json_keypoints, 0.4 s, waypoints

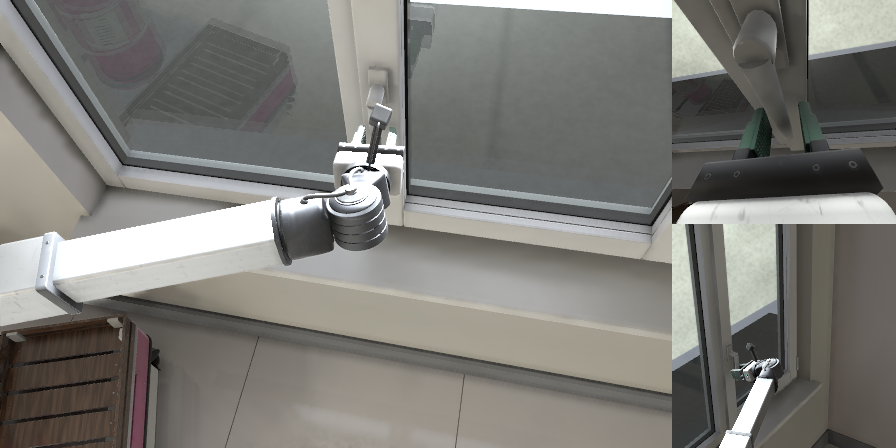R 1084 177 940, 25 91 -32, 96 -27 0, 36. Camera 1037 -408 1666, -4 52 -85, 99 -11 -11
{"arm": {"points": [1053.5, 67.5, 978.0, 1056.9, 184.5, 939.6, 1110.8, 169.5, 939.5]}}

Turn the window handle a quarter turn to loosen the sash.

{"arm": {"points": [1057.5, 81.1, 969.2, 1060.5, 197.8, 929.6, 1114.2, 183.0, 929.5]}}
